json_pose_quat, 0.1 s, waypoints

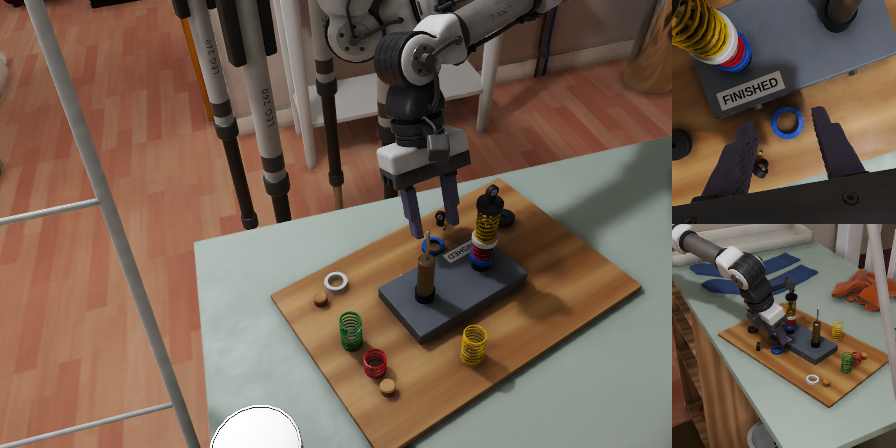R 619 -148 62, 37 -7 -93, -17 -98 1, 46. Base. Camera 1026 -535 624, -61 35 -71, 56 83 -8
{"arm": {"position": [0.619, -0.148, 0.062], "rotation": [0.020, 0.978, -0.085, 0.190], "gripper": 0.046}, "base": [0.000, 0.000, 0.000]}

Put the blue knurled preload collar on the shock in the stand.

{"arm": {"position": [0.622, -0.150, 0.051]}}
